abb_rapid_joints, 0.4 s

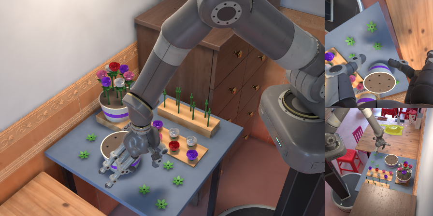R joints -12 44 -23 118 35 29 -69, 525 -62 909, 2 1 -100, 95 30 2, 59, tips 0 -48 174, 30 125 157, 0 34 160, -30 125 157. Torso joints 889. Base. Camera 572 715 1827, -11 -75 -65, -99 15 0
MoveAbsJ [-12.0,44.2,-22.9,117.8,34.6,28.7,-68.5], vmax, fine, tool0;
g_MoveTo 58.6;
Set_thumb [0.0,-48.2,174.0];
Set_index [30.3,124.6,156.8];
Set_middle [0.0,33.7,159.8];
Set_ring [-30.3,124.6,156.8];
Set_torso [889.4];
Set_base [0.0,0.0,0.0];

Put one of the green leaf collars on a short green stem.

MoveAbsJ [-9.8,52.1,-19.2,116.3,50.8,21.1,-60.1], vmax, fine, tool0;
g_MoveTo 31.3;
Set_thumb [0.0,-31.4,165.5];
Set_index [30.3,119.6,161.8];
Set_middle [0.0,19.1,154.9];
Set_ring [-30.3,119.6,161.8];
Set_base [-0.1,0.0,0.0];
